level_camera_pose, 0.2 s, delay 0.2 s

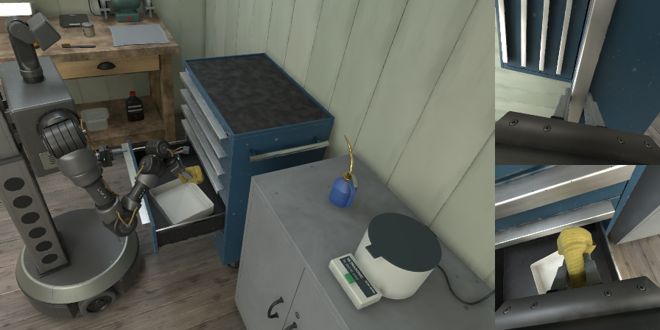R -163 1030 1124, 55 81 22, 37 0 -93, 23. L -533 1167 1407, 92 0 40, 0 100 0, 24. Base. Camera 1343, 6 64 76, 100 -9 0
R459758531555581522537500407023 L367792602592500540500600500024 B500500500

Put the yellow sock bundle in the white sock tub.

R457761536550584522542499409015 L366792602592500540500600500000
